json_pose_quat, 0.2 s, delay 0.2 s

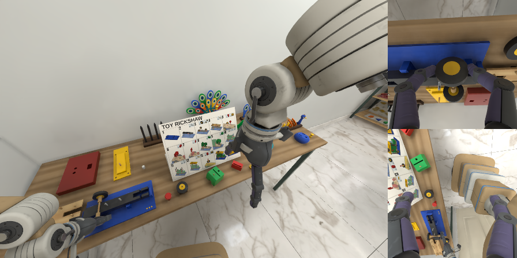R 268 -150 1089, 0 1 -100, -100 -9 0, 126, tips 0 -74 146, 0 74 147. L 283 338 816, 41 11 -91, -26 97 0, 48, tips 0 32 145, 0 -33 146. Base. Head -7 41. Camera 103 -9 1401, 75 -9 -66, -12 -99 0
{"right": {"position": [0.268, -0.150, 1.089], "rotation": [0.003, -0.737, 0.676, 0.001], "gripper": 0.126, "thumb": [0.000, -0.074, 0.146], "index": [0.000, 0.074, 0.147]}, "left": {"position": [0.283, 0.338, 0.816], "rotation": [0.215, -0.126, 0.968, 0.027], "gripper": 0.048, "thumb": [0.000, 0.032, 0.145], "index": [0.000, -0.033, 0.146]}, "base": [0.000, 0.000, 0.000], "head": [-0.124, 0.714]}

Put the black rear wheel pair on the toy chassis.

{"right": {"position": [0.268, -0.150, 1.090]}, "left": {"position": [0.283, 0.339, 0.807], "rotation": [0.219, -0.123, 0.968, 0.027], "gripper": 0.034, "thumb": [0.000, -0.003, 0.131], "index": [0.000, 0.018, 0.120]}}
